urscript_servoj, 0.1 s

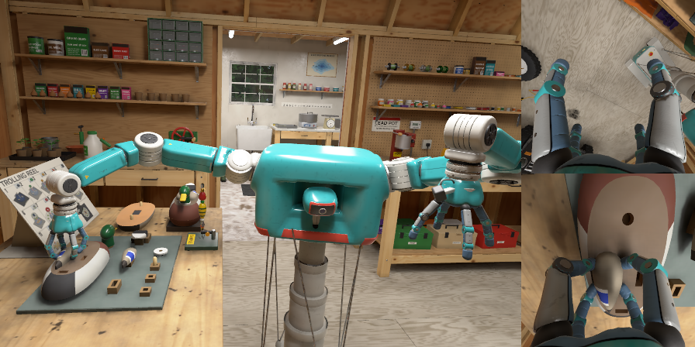R joints 48 100 -69 65 -69 73 98, 347 -728 85, 2 -2 -100, 54 84 -1, 45, tips 0 -29 122, 29 0 122, 0 30 122, -29 0 122. L joints 99 57 -66 81 -76 106 -42, 508 251 301, 1 0 -100, 0 -100 0, 126, tips 0 73 123, 73 0 123, 0 -73 123, -73 0 123. Torso joints 412. Base. Camera 1195 -60 569, -97 -12 -23, -13 99 4
servoj([0.8380, 1.7392, -1.2044, 1.1295, -1.1958, 1.2673, 1.7134]) # right
rq_move(164) # right
set_thumb([0.000, -0.029, 0.122]) # right
set_index([0.029, 0.000, 0.122]) # right
set_middle([0.000, 0.030, 0.122]) # right
set_ring([-0.029, 0.000, 0.122]) # right
servoj([1.7323, 1.0001, -1.1584, 1.4094, -1.3240, 1.8560, -0.7365]) # left
rq_move(0) # left
set_thumb([0.000, 0.073, 0.123]) # left
set_index([0.073, 0.000, 0.123]) # left
set_middle([0.000, -0.073, 0.123]) # left
set_ring([-0.073, 0.000, 0.123]) # left
set_torso([0.412])
set_base([0.000, 0.000, 0.0000])

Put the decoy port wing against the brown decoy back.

servoj([0.8190, 1.7067, -1.2167, 1.1043, -1.1950, 1.2478, 1.7027]) # right
rq_move(194) # right
set_thumb([0.000, 0.003, 0.104]) # right
set_index([-0.014, 0.000, 0.092]) # right
set_middle([0.000, -0.014, 0.091]) # right
set_ring([0.015, 0.000, 0.090]) # right
servoj([1.7373, 0.9883, -1.1611, 1.3979, -1.3260, 1.8592, -0.7358]) # left
set_base([0.000, 0.000, 0.0001])
